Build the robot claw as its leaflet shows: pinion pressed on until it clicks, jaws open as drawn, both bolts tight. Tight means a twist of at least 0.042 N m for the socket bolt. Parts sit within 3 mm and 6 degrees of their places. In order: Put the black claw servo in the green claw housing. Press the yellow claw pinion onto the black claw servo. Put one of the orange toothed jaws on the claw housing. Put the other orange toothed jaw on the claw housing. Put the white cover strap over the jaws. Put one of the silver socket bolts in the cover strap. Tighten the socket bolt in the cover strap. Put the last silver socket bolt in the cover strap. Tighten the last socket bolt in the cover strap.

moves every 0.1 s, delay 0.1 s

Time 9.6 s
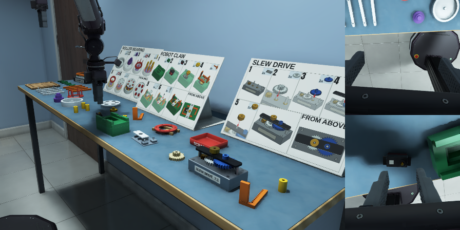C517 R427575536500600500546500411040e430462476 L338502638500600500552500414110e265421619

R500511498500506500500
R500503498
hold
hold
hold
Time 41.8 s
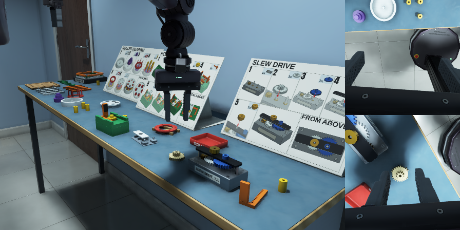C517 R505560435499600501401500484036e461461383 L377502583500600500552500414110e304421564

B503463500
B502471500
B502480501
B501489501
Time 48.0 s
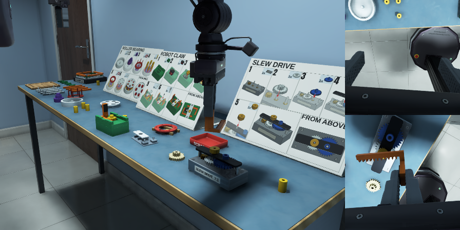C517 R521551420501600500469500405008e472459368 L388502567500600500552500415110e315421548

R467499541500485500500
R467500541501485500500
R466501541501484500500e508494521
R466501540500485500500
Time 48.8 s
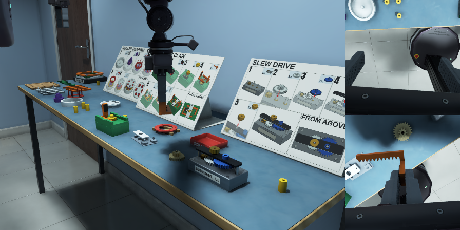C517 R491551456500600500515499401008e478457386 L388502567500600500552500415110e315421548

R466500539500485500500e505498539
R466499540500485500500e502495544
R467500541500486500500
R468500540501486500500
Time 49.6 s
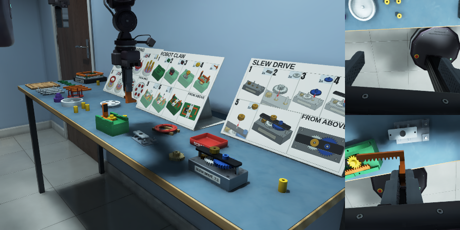C517 R462552492501600499556499417008e478456423 L388502567500600500552500415110e315421548

R473512534501488500500
R479519526501490500500e485509533
R489525514
R497526504501499500500
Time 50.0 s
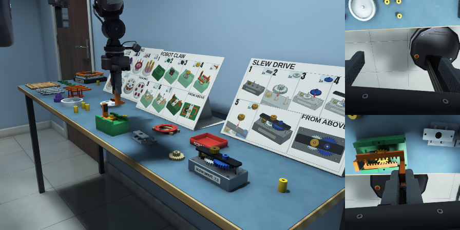C517 R451559506500600500569499428008e471460440 L387502568500600500552500415110e315421548

R500524498
R501520497
R500511498500500500500
R499503499
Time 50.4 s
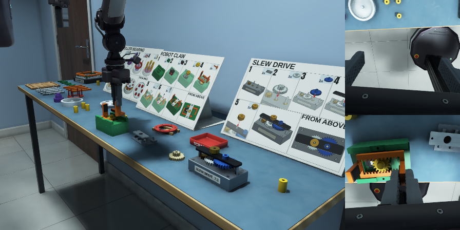C517 R451569506500600500569500428008e470466443 L388502567500600500552500415110e315421548

hold
hold
hold
hold
R501499498
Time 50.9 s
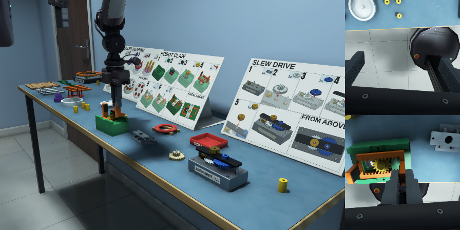C517 R451569506500600500569500428008e469466443 L387502568500600500552500415110e315421548

R501499497
hold
hold
hold
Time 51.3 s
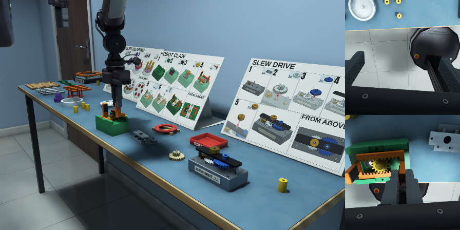C517 R451569506500600500569500428008e470466443 L387502567500600500552500415110e315421548

R499500498
R498502497
R498503497
R499504497500500501500
R500504498
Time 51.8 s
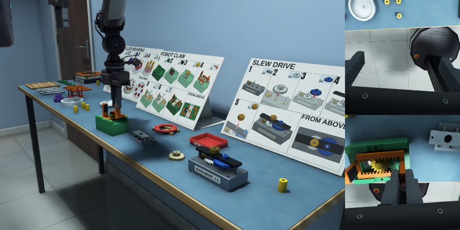C517 R451571505500600500569500428008e470467442 L387502567500600500552500415110e315421548

R501503500500500500500
hold
R500502499
R499503499
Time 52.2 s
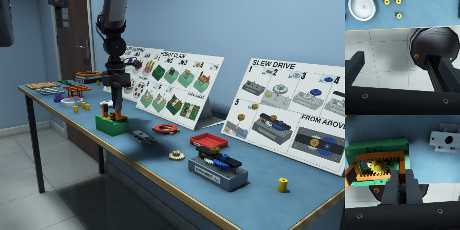C517 R451572506500600499569500428008e470468443 L388502568500600500552500415110e315421548

R499504499
R500504498
R500504498
R500503499
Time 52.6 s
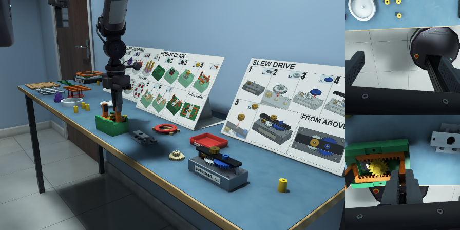C517 R451574506500600499569500428008e469469443 L388502567500600500552500415110e315421548

hold
R500499498
hold
hold
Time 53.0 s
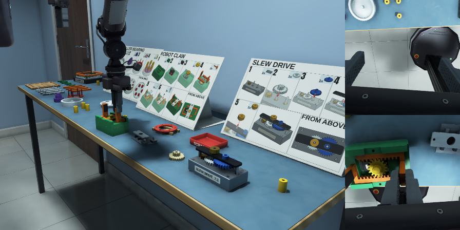C517 R451574506500600500569500428008e469469443 L387502567500600500552500415110e315421548

R499499499
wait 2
R500499499500500500515
R500500499500500500508
hold
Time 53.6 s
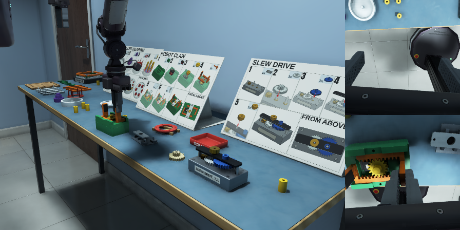C517 R451574506500600499569500428008e469469443 L387502567500600500552500415110e315421548

hold
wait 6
R499499499
hold
hold
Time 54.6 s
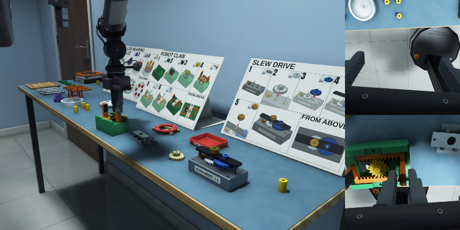C517 R451574506500600499569500428016e469469443 L388502567500600500552500415110e315421548

hold
R499484499
R501471498500498500536
R508471495500488500500
R516479491500477500500
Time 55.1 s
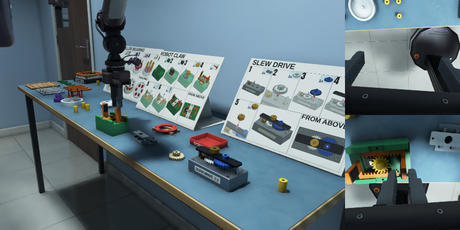C517 R451568506500600499570500429016e470466442 L388502568500600500552500415110e315421548

R525487486500469500500
R532494481500465500500
R532499478500463500500
R529504477500462500500
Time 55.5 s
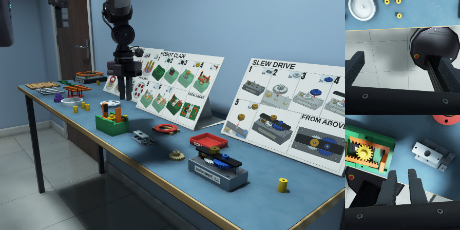C517 R462562501500600499594500465022e473458436 L387502567500600500552500415110e315421548

R520515482500461500500e501494495
R512527488500462500500e501508501
R507538493500464500500e501522506
R504542495500468500500e501528507
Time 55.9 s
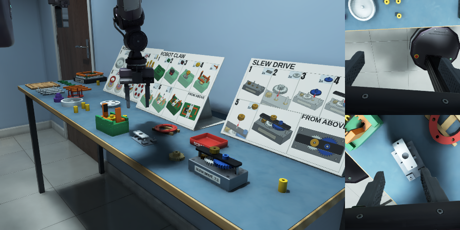C517 R471569494500600500598500522052e474456432 L387502567500600500552500415110e315421548

R502536496500477500500e500528506
R501526497501488500500e500522503
R500513498501495500500
R500503499
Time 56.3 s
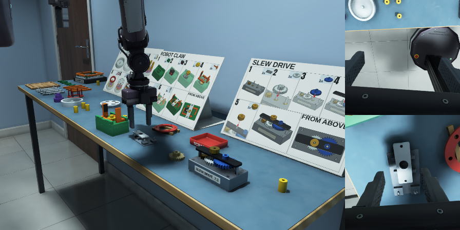C517 R473584493500600500584500554052e474467434 L388502568500600500552500415110e315421548

hold
hold
R499506501500500500484e499511502
R499513502e498518502
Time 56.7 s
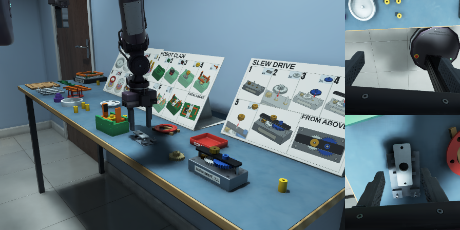C517 R473585493500600500583500555052e474468435 L387502567500600500552500415110e315421548

R499514501e498518504
R500510501
R499506499
hold
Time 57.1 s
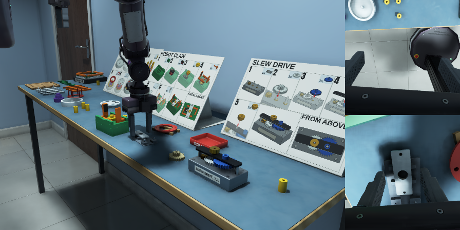C517 R473591494500600500583500555044e474474435 L388502567500600500552500415110e315422547

hold
R500499498500500500464
hold
R500499499
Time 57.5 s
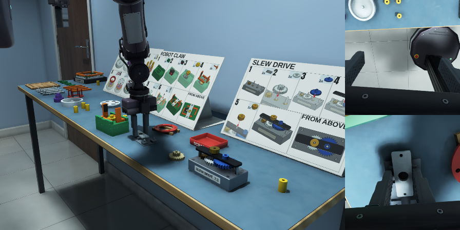C517 R473591494500600500583500555025e473474436 L387502567500600500552500415110e315422547

hold
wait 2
R500490499
R499479499500502500500
R498467500500510500500
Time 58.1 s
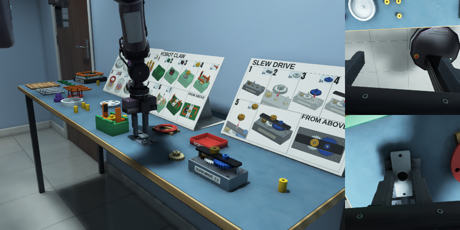C517 R473590494500600500583500555025e474473435 L388502568500600500552500415110e315422547

R496459501500519500500
R494455502500526500500
R490456505500531500500
R485463510500534500500
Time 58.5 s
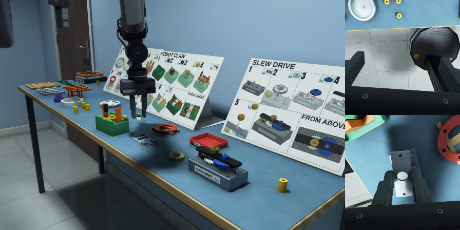C517 R471573495500600500595499532025e476465431 L388502567500600500552500415110e315422547

R479471515500535501500
R470484521500535501500e490501523
R463496526500534500500e484500534
R461502527500534499500e483504534
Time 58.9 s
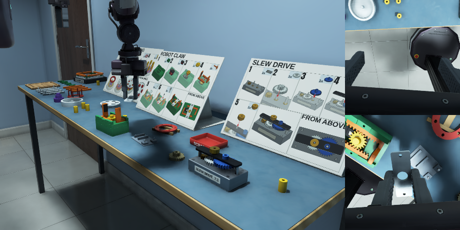C517 R462561501500600500598500480025e474463434 L388502567500600500552500415110e315421548

R464506524500534500500e482506531
R471513518501530500500e484509525
R479519512501523500500e488517518
R488524505500513500500e490520512
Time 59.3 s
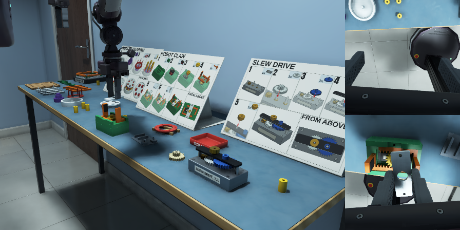C517 R447564512500600500577500436025e467465447 L387502568500600500552500415110e315421548

R496525501500505500500
R500523499
R500519498
R500510499
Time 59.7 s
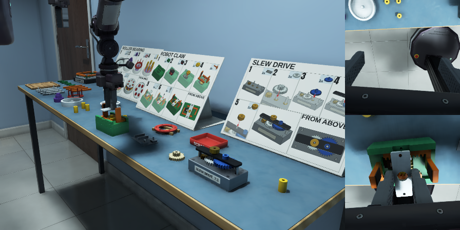C517 R444575514500600499569500427025e464473451 L388502567500600500552500415110e316420548

hold
hold
hold
hold
R500501498
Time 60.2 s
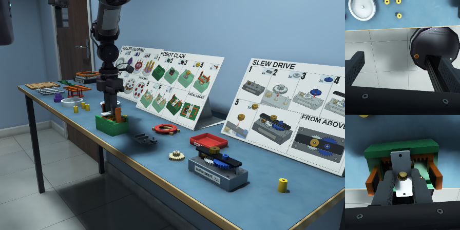C517 R444578514500600500569500428025e463475451 L387502567500600500552500415110e315420548

R500503498
R500504498
R500504498
R499504499
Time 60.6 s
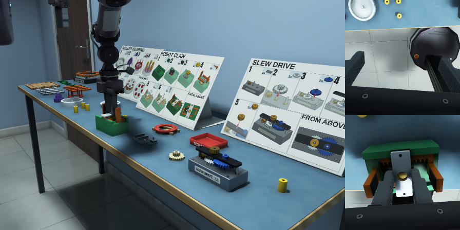C517 R444579514500600500569500428025e463475451 L388502568500600500552500415110e315420548

R499504499
R499504498
R500504498
hold
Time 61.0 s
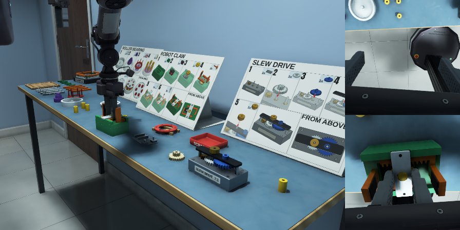C517 R444581514500600500569500428025e463477451 L387502568500600500552500415110e315420548

R500499498
hold
R500499499
hold
hold
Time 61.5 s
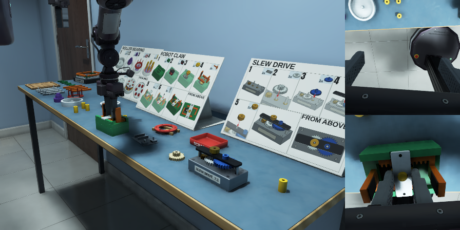C517 R444582514500600500569500428025e463477451 L388502568500600500552500415110e315420548

hold
R499499499500500500514
R499499499500500500507
hold
hold
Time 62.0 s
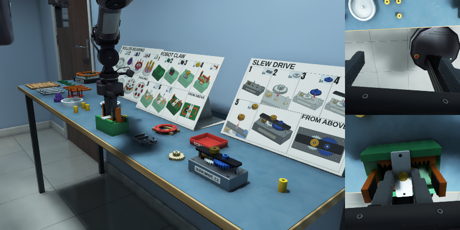C517 R444581514500600500569500428025e463477451 L387502567500600500552500415110e315420548

hold
hold
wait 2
R500486499
R500472499
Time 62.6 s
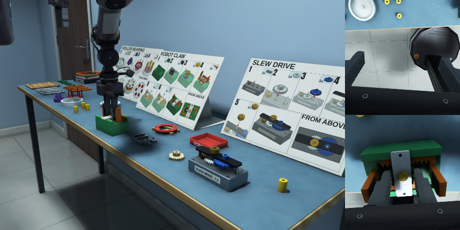C517 R444581514500600500569500428032e463477451 L387502567500600500552500415110e315420548

R500464498
R502465495500498500500
R510473487500492500500
R518483478500486500500
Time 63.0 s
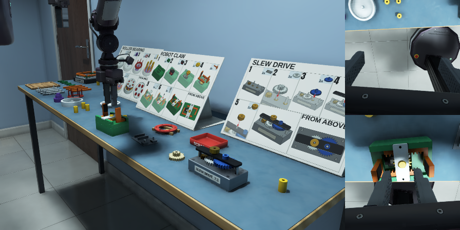C517 R444568513500600500570500428032e465469449 L387502567500600500552500415110e315420548

R524492474500483500500
R525498472500483500500
R524500472500483500500
R524499473500482500500
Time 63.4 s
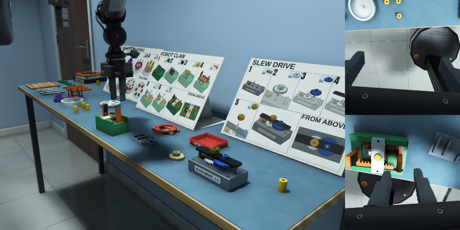C517 R454563503500600500585500447032e472463438 L388502567500600500552500415110e315420548

R524497473500482500500
R524497472500482500500e507487477
R524500473500482500500
R523505474500483501500
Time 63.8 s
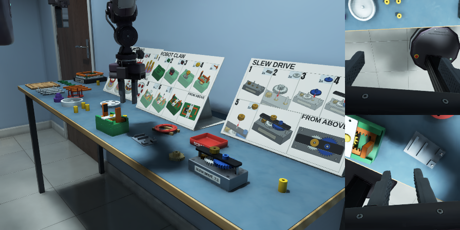C517 R465563492501600500596500472032e477459427 L387502567500600500552500415110e315421548

R522517475500483501500
R520528477500484500500
R514538482500487499500
R509541488500491499500
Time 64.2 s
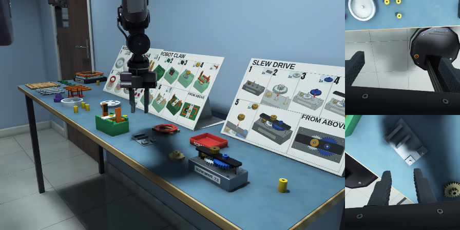C517 R475570482500600500600500497032e479459420 L388502567500600500552500415110e315421548

R504535494500495500500
R502524497
R500512498
hold
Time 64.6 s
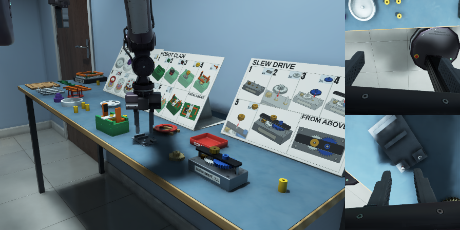C517 R478585479500600500600500506032e479468421 L388502568500600500552500415110e315421548

hold
hold
R500507499500499500483
R500514499500499500468e499517501
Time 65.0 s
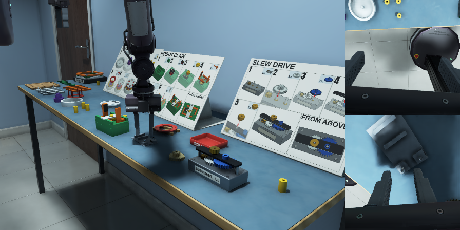C517 R478586479500600500600500506032e479468421 L387502567500600500552500415110e315421548

R499511499
hold
hold
hold
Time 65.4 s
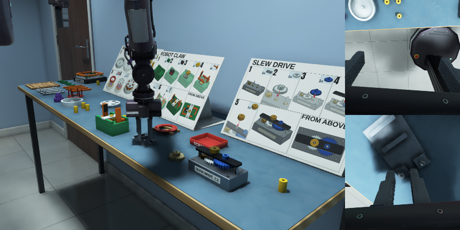C517 R478590479500600500600500507014e479473422 L388502568500600500552500415110e315421548

hold
hold
hold
R500490499
R500479499
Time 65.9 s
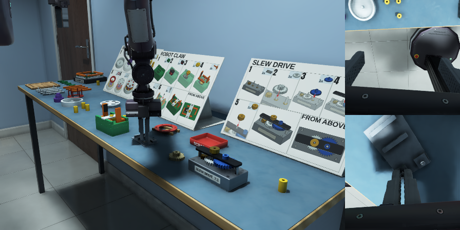C517 R478590479500600500600500507005e479473422 L388502567500600500552500415110e315421548

R499467500500499500500
R497459503500497500500
R493452511500492500500
R488450518500487500500
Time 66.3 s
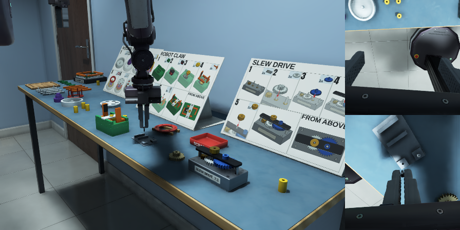C517 R477577480500600501600500509005e479465419 L388502567500600500552500415110e315421548

R481456529500479500500
R474468539499472500500
R469485545499468500500
R466498547500467500500
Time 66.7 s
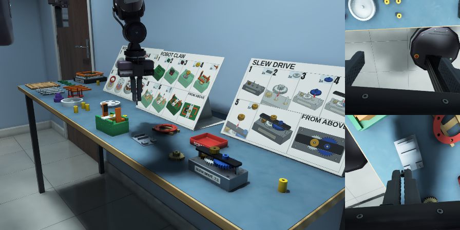C517 R469559492500600500592500539005e476454427 L388502567500600500552500415110e315421548

R465506546501468500500
R467510544501470500500
R474523533500477500500
R483535522501486500500
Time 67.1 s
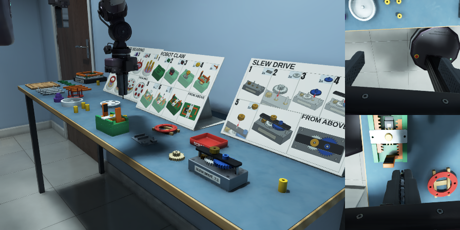C517 R454561513500600500563500578005e465455448 L387502568500600500552500415110e315421548

R492535510501493500500e491531515
R498526501
R501514498
hold
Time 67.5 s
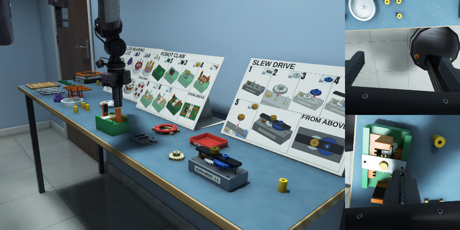C517 R449575519500600500552500586005e459466456 L388502568500600500552500415110e315421548

R499499498
hold
hold
R500501499
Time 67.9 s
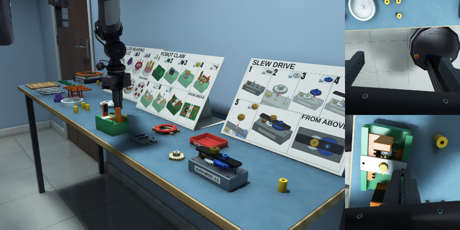C517 R449576519500600500552500586005e459466456 L387502567500600500552500415110e315421548

R500503498
R499504498
R499503498e500509500
R499503498e500509500
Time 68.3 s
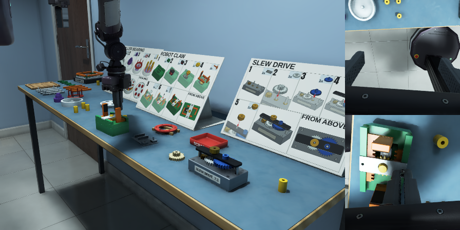C517 R449577519500600500552500585005e459467456 L388502567500600500552500415110e315421548

R500502498e500509500
R501502499e499507501
R500504498e498505502
R500504498
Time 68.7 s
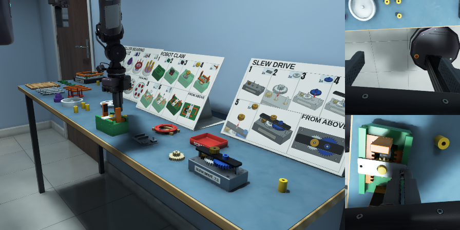C517 R450578519500600500552500585005e460471455 L387502567500600500552500415110e315421548

R499504498
hold
R500499499
hold
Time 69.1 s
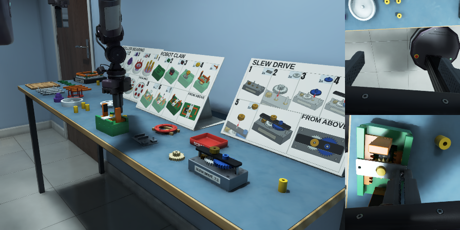C517 R450579519501600500552499585005e459471456 L387502567500600500552500415110e315420548

hold
R499499498
hold
hold
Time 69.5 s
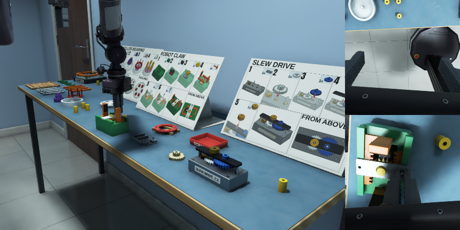C517 R450579519500600500552500585005e459471456 L388502568500600500552500415110e315420548

hold
R499500499500524500500
R499500499500548500500
R500501498500557500500
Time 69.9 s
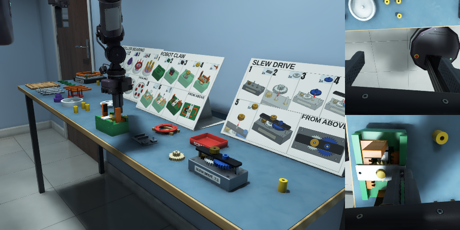C517 R449579519500600500571500570005e460472455 L387502567500600500552500415110e315420548

R500502498501557500500
R500502498501557500500
R500503498500558500500
R500503497500558500500
